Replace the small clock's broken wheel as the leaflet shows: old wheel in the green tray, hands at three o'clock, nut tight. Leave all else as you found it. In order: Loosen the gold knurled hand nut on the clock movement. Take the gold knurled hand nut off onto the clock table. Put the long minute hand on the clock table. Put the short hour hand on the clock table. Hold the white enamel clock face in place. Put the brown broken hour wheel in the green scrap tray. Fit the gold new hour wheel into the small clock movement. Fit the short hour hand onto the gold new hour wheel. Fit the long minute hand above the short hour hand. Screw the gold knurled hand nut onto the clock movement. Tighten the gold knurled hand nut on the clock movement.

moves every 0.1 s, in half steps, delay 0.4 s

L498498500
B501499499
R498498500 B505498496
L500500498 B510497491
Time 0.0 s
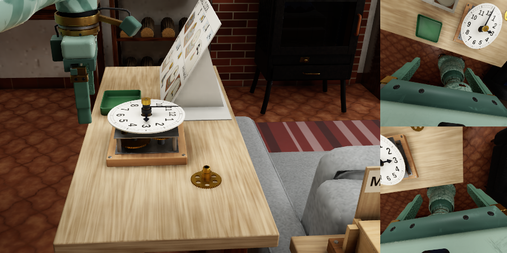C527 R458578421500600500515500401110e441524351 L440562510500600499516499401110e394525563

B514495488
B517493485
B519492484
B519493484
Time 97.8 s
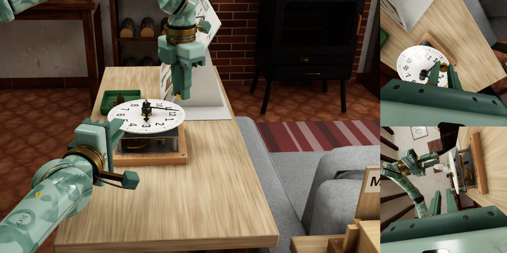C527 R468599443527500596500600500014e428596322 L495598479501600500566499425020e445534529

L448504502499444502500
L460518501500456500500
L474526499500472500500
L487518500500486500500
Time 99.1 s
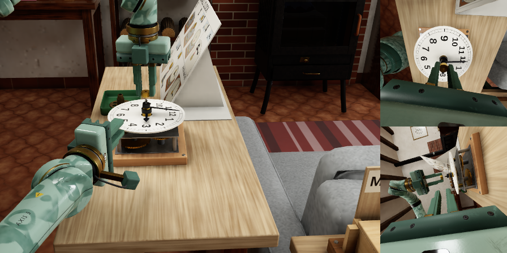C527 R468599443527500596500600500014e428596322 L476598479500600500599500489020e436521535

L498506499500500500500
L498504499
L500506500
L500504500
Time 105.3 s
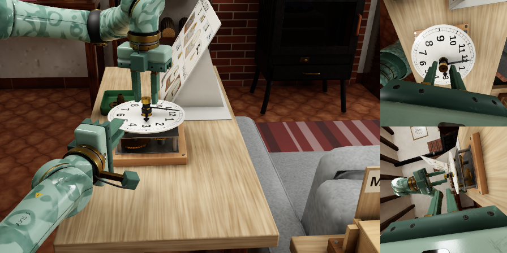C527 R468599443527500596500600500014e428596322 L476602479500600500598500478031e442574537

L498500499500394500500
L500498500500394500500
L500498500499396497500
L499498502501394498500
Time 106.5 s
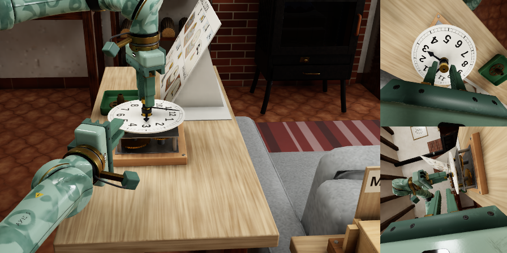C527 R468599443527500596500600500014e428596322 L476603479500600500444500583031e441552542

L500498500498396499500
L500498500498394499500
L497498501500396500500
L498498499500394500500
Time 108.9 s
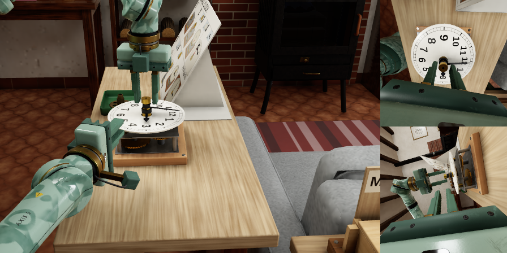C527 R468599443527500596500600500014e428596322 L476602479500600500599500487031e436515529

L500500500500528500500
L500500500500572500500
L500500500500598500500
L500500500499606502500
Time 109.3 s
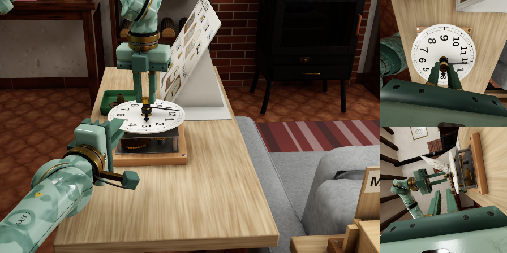C527 R468599443527500596500600500014e428596322 L476602479500600500599500487020e436515529

L503500499501606503500
L503500499502606501500
L503500499500606500500
L503502499500606500500
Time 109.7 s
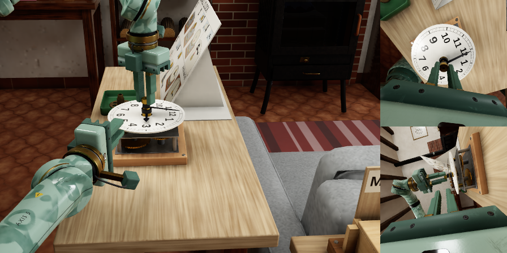C527 R468599443527500596500600500014e428596322 L476602479500600500578500437020e437520533

L503502499500608500500
L503502499500608500500
L503502499500608500500
L501502498500606500500
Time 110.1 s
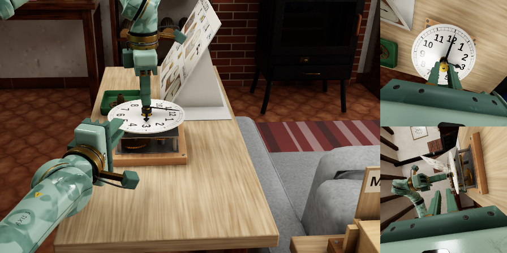C527 R468599443527500596500600500014e428596322 L476602479500600500509500400020e438528537

L501502498502606501500
L501502498502608501500
L502502496500608500500
L501502498499608502500
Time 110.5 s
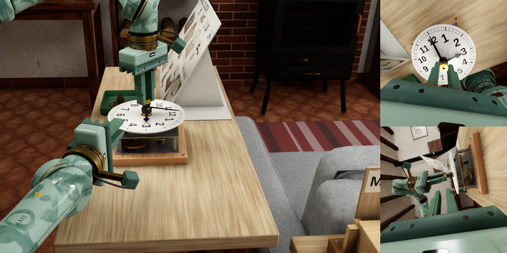C527 R468599443527500596500600500014e428596322 L476602479500600500434500425020e439536540

L501502498499606502500
L501502498500606500500
L501502498500606500500
L501504498499608502500
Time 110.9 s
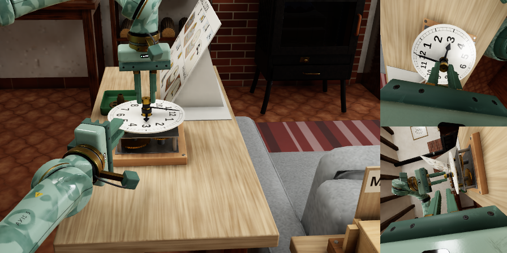C527 R468599443527500596500600500014e428596322 L476602479500600500400500496020e440543541

L499504497499608502500
L499504497499608502500
L499504497499608502500
L498504499500608500500
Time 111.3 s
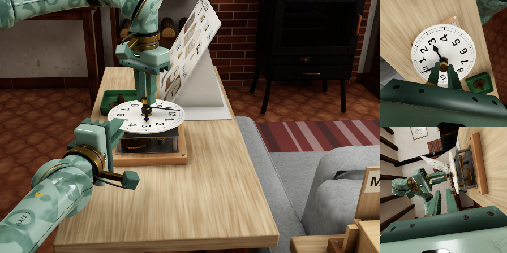C527 R468599443527500596500600500014e428596322 L476602479500600501428500569020e441550541

L498504499500606500500
L500504500501608503500
L500504500501606503500
L500504500500606500500
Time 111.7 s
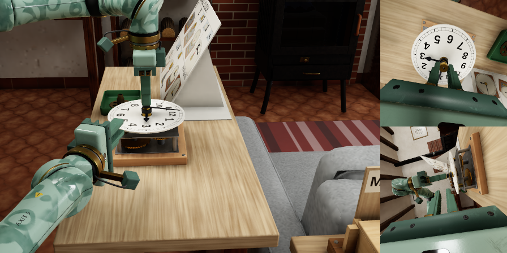C527 R468599443527500596500600500014e428596322 L476602479500600500500500600020e441557541

L500504500500608500500
L500504500500610500500e501546489
L500504500500608500500
L500506500500608500500
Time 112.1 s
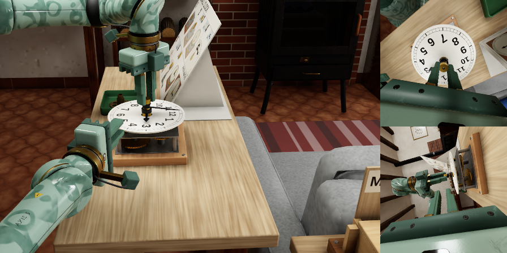C527 R468599442527500596500600500014e428596322 L476602479500600501572500570020e442563540

L500506500498580499500
L500506500498534499500
L500506500500508500500
hold
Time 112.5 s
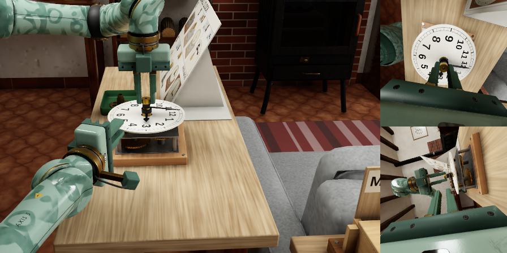C527 R468599443527500596500600500014e428597322 L476602479500600501600500495020e442571538

L500500500
hold
hold
hold
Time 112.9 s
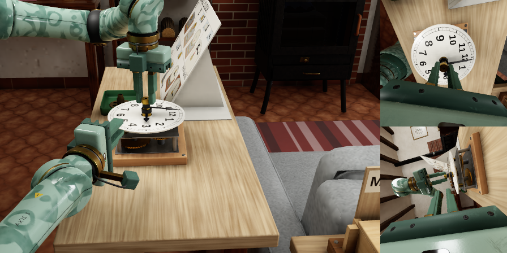C527 R468599443527500596500600500014e428597322 L476602479501600500596499471020e442574537

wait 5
L500500500500500500511
hold
hold
hold
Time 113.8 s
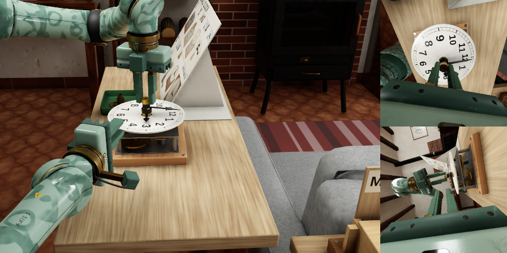C527 R468599443527500596500600500014e428597322 L476602479501600500596499470020e442574537

L498498499500486500500
L500502500500446500500
L500504500500412500500
L499502502500396500500
L499498502500394500500
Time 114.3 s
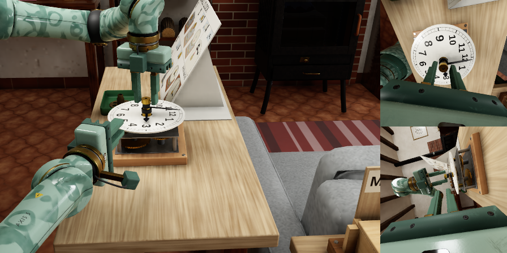C527 R468599443527500596500600500014e428597322 L476602479501600500596500470031e442574537

L498498499500396500500e498472508
L498498499499394497500
L500498500501396498500
L500498500500394500500
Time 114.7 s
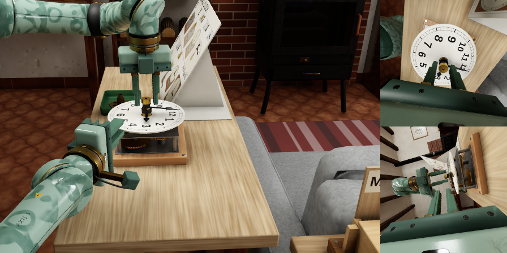C527 R468599443527500596500600500014e428597322 L476603479500600500596500527031e442569539

L500498500498394499500
L497498501499396497500
L497496501501398498500
L498498499500398500500
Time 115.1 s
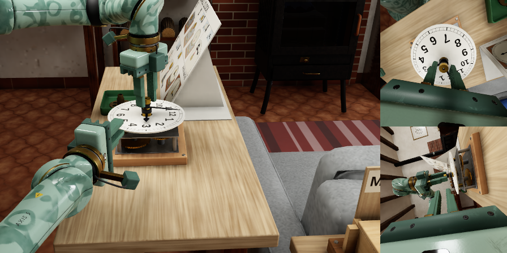C527 R468599443527500596500600500014e428596322 L476603479500600500547500588031e442561540

L498498499500396500500
L500498500500396500500
L500498500499394497500
L500498500499396497500
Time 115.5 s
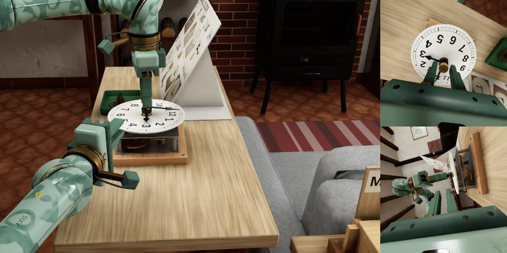C527 R468599443527500596500600500014e428596322 L476603479500600500469500595031e441554542

L497498501500394500500
L498498499500396500500
L500498500498394499500
L499498502498396499500
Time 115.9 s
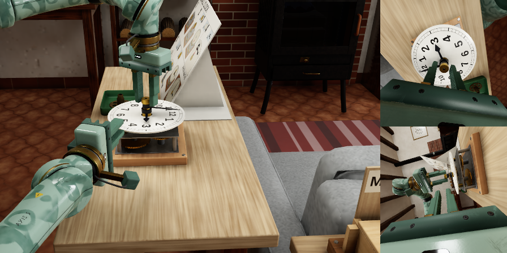C527 R468599443527500596500600500014e428596322 L476603479500600500410500544031e440547541

L497498501500394500500
L498498499501396498500
L500496500501396498500
L500496500498396499500
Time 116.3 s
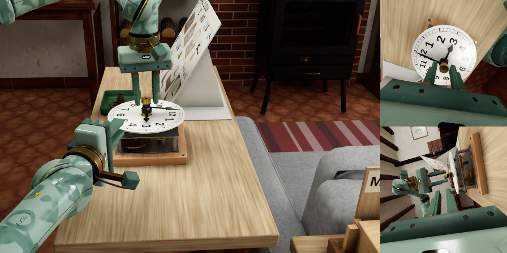C527 R468599443527500596500600500014e428596322 L476603479500600500406500466031e440540541

L498498499498394499500
L498498499500396500500
L498498499500394500500
L500498500499394497500
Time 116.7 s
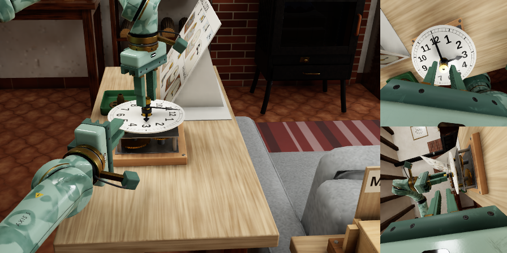C527 R468599443527500596500600500014e428596322 L476603479500600501459501409031e439533539

L497498501499396497500
L497498501500394500500
L498498499500396500500
L500498500499410497500
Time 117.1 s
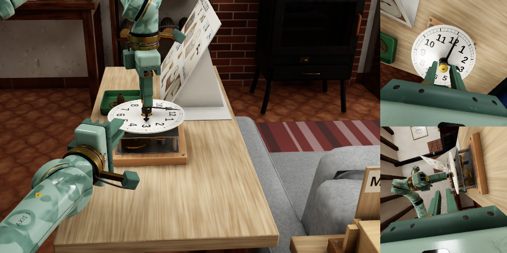C527 R468599443527500596500600500014e428596322 L476603479499600500539501408031e438525535

L500498500499448497500
L500498500500484500500
L500498500
hold
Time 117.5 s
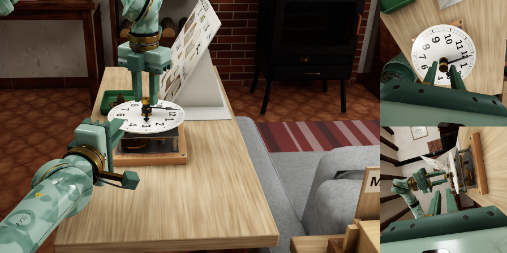C527 R468599443527500596500600500014e428596322 L476603479499600500593501463031e437518531

L497500501500502500470
hold
L498498499500500500500
hold
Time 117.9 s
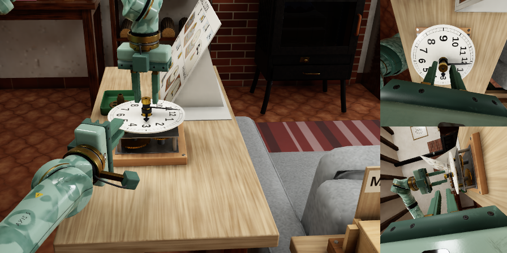C527 R468599443527500596500600500014e428596322 L476602479500600500599500486031e436515529

L500498500500514500500
L500498500500554500500
L500498500500590500500
L500498500499602502500
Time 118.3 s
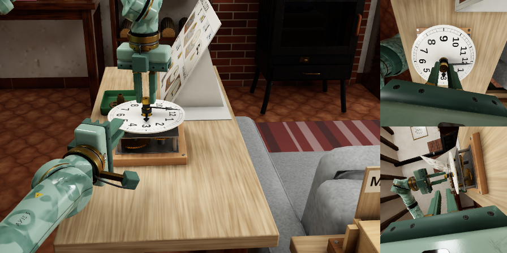C527 R468599443527500596500600500014e428596322 L476603479499600500599501485020e436515529

L498500499501604503500
L498500499502602501500
L498500499502602501500
L498500499501606503500
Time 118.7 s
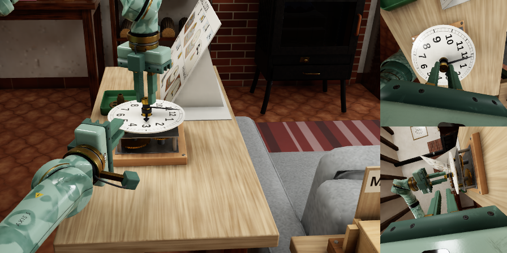C527 R468599443527500596500600500014e428596322 L476603479500600500586500450020e437519532

L498500499501604503500
L498500499501604503500
L497500501502606501500
L497500501500606500500
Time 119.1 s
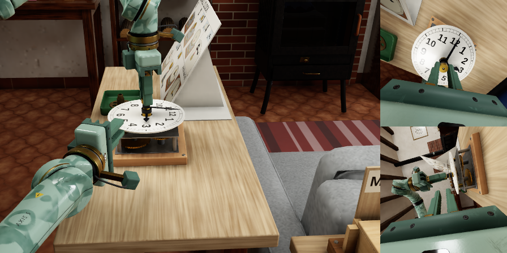C527 R468599443527500596500600500014e428596322 L476602479500600500524500403020e438527537

L497500501502604501500
L497500501502604501500
L497502501502606501500
L499502502501606503500
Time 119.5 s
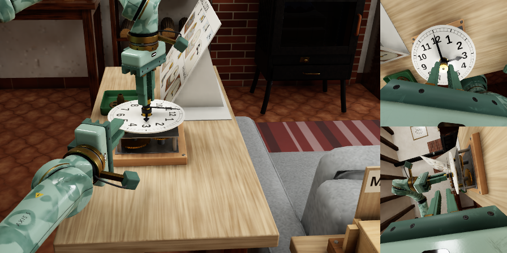C527 R468599443527500596500600500014e428596322 L476602479500600500446500416020e439535540

L499502502501604503500
L499502502500604500500
L499502502500604500500
L500502500500604500500
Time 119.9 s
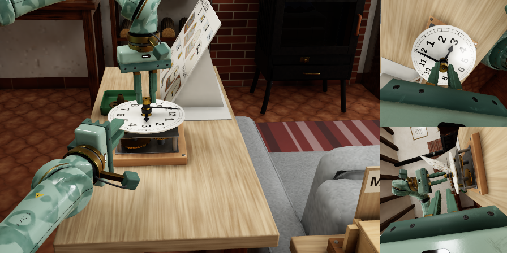C527 R468599443527500596500600500014e428596322 L476602479501600500402501480020e440542541

L500502500502604501500
L500502500502606501500
L500502500500606500500
L500502500499604502500
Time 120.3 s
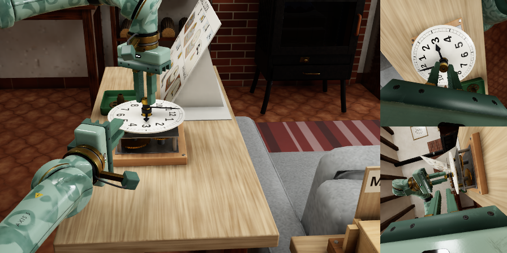C527 R468599443527500596500600500014e428596322 L476602479500600500418500557020e441549542

L500502500499606502500
L498502499500606500500
L498504499500604500500
L499504497500606500500
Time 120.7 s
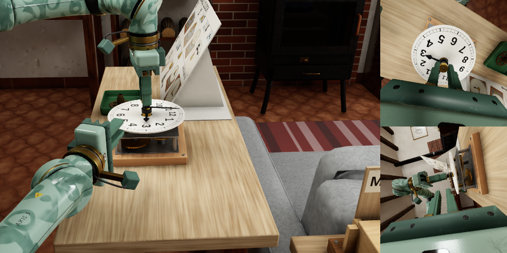C527 R468599443527500596500600500014e428596322 L476602479500600500483500599020e441556542

L499504497500604500500
L499504497500604500500
L499504497499606502500
L497504497499606502500
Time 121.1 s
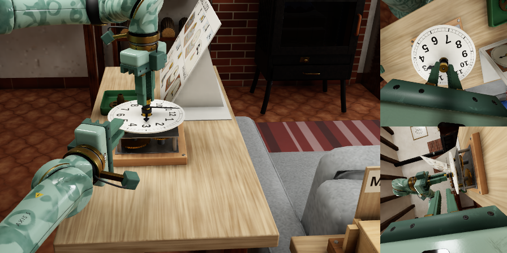C527 R468599443527500596500600500014e428596322 L476602479500600500560500580020e441563540

L497504497500592500500e502538486
L497504497500552500500
hold
hold
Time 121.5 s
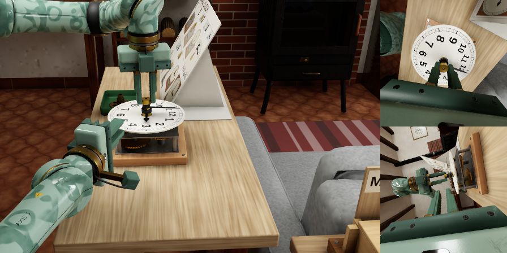C527 R468599443527500596500600500014e428596322 L476602479500600500599500513020e442569539

hold
L500500500500500500500
hold
hold
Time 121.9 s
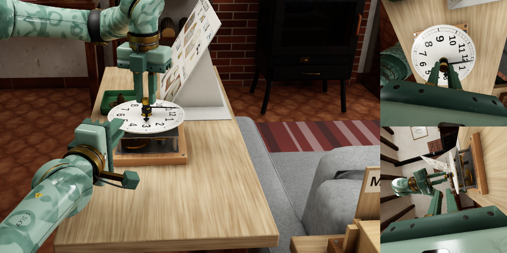C527 R468599443527500596500600500014e428597322 L476602479500600500595500470020e442574537

hold
L500500500500500500500
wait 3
L500500500500500500511
hold
hold
L498498499500498500500
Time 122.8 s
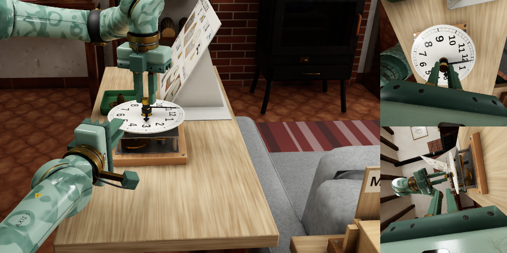C527 R468599443527500596500600500014e428597322 L476602479500600500595500469020e442574537

L498498499500496500500
L496500498500462500500
L497502497500420500500
L496502498498400499500
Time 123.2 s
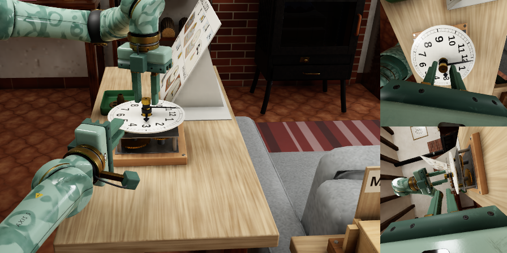C527 R468599443527500596500600500014e428597322 L477602480500600500595500469031e442574537

L498500499498396499500
L498498499500398500500e498474508
L500498500500398500500
L500498500499396497500
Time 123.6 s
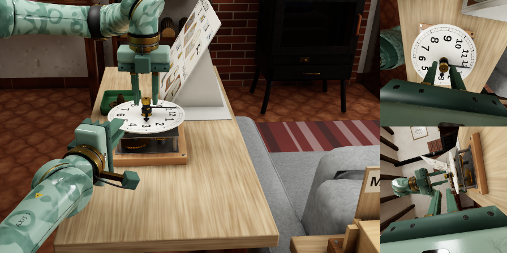C527 R468599443527500596500600500014e428597322 L476603479500600500600500509031e442571538

L498498499499396497500
L498498499500396500500
L500498500500396500500
L499498502500398500500
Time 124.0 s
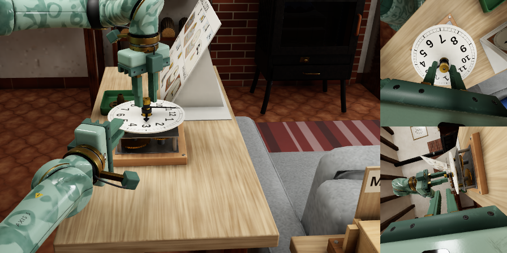C527 R468599443527500596500600500014e428597322 L476603479500600500563500577031e442565540

L497498501501398498500
L498498499501398498500
L500498500499396497500
L500498500498396499500
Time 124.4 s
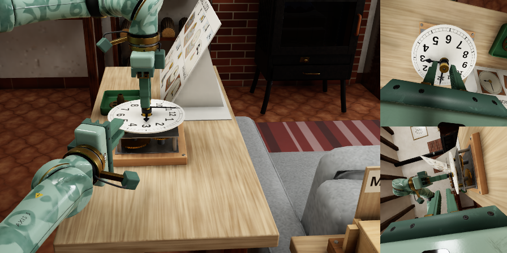C527 R468599443527500596500600500014e428597322 L476603479500600500489500599031e441557541

L498498499500396500500
L498498499500396500500
L498498499501398498500
L499498502501398498500
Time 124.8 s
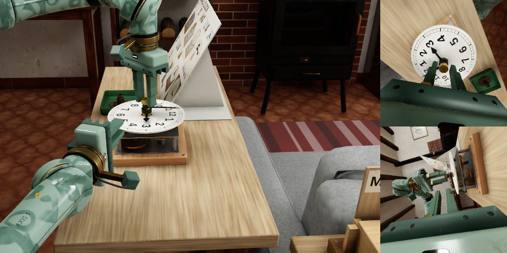C527 R468599443527500596500600500014e428597322 L476603479501600500422500562031e441550542

L500498500498398499500
L498498499498396499500
L498498499500394500500
L498498499500396500500
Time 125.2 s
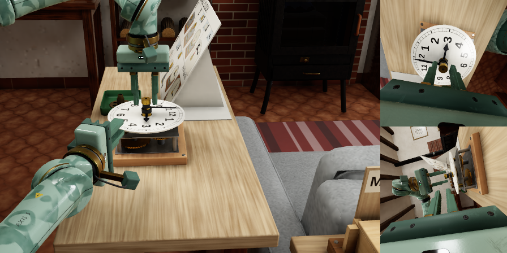C527 R468599443527500596500600500014e428597322 L476603479500600501401500487031e440542541

L500498500499398497500
L499498502499396497500
L498498499500396500500
L498500499500398500500
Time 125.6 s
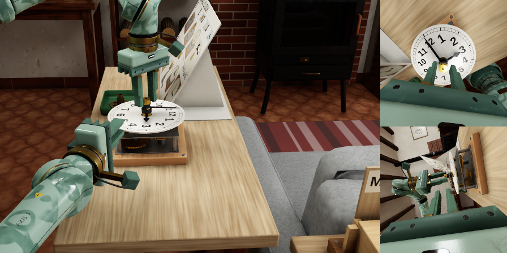C527 R468599443527500596500600500014e428597322 L476603479499600501439500420031e440535539

L498500499498398499500
L498498499498396499500
L500496500499396497500e494476489
L500498500501396498500e497486492
